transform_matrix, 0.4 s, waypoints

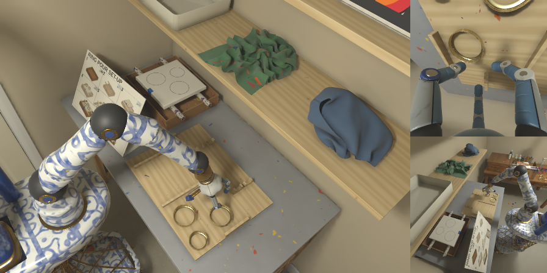R 539 -278 94, 30 -21 -93, 57 82 0, 55, tips 0 -35 146, 31 18 146, -31 18 147. Base. Camera 67 -652 1185, 44 45 -78, 78 -63 8
matrix: -0.766 0.569 0.300 0.539 0.529 0.822 -0.210 -0.278 -0.366 -0.002 -0.931 0.094; gripper: 0.055; thumb: 0.000 -0.035 0.146; index: 0.031 0.018 0.146; middle: -0.031 0.018 0.147
base: 0.000 0.000 0.000

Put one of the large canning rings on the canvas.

matrix: -0.764 0.569 0.304 0.548 0.528 0.822 -0.212 -0.284 -0.371 -0.001 -0.929 0.069; gripper: 0.031; thumb: 0.000 -0.025 0.146; index: 0.021 0.012 0.146; middle: -0.021 0.012 0.146
